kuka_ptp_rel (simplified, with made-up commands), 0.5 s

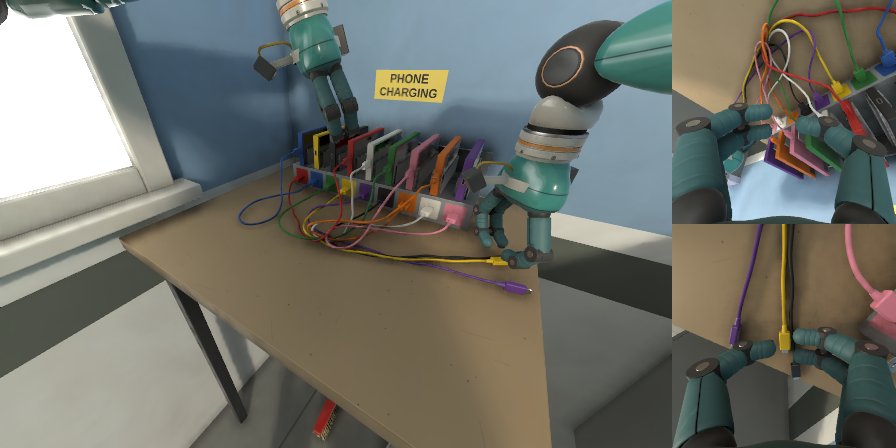R joints 85 22 -76 56 82 -79 22, 555 -34 19, 0 0 -100, 87 49 0, 16, tips 0 -17 129, 12 17 130, -12 17 130. L joints 66 59 -41 91 86 -87 -98, 533 222 161, 12 -28 -95, 76 64 -9, 22, tips 0 20 129, 12 -19 131, -12 -19 131. Torso joints 477. Base. Head 29 32. Camera 187 43 252, 74 40 -53, 48 -88 0

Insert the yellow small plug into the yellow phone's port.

R: PTP_REL {A1 -0.70, A2 0.27, A3 -1.84, A4 -0.50, A5 0.54, A6 2.48, A7 0.20}
R: GRIP(15.7)
R: SET_thumb({thumb_x 0.0, thumb_y 0.2, thumb_z 0.6})
R: SET_index({index_x 0.0, index_y -0.8, index_z 0.1})
R: SET_middle({middle_x 0.0, middle_y 0.3, middle_z 0.4})
L: GRIP(22.7)
